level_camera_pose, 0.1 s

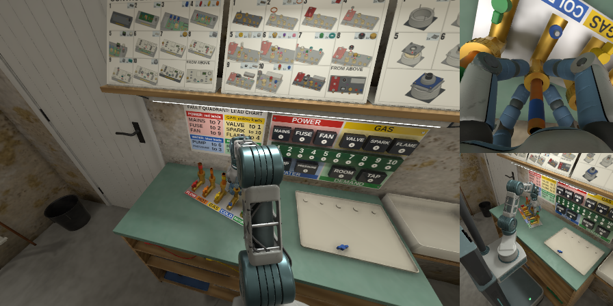R 36 648 538, 0 100 0, -64 0 77, 33, tips 0 -26 157, 26 0 157, 0 26 157, -25 0 157. Base. Camera 735, 0 61 79, 100 0 0
R509662385500600500436500577033t500500500i500500500m500500500r500500500 B500500500

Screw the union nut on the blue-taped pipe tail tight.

R509662385500600500439500579028t500503500i497500500m500497500r501500499
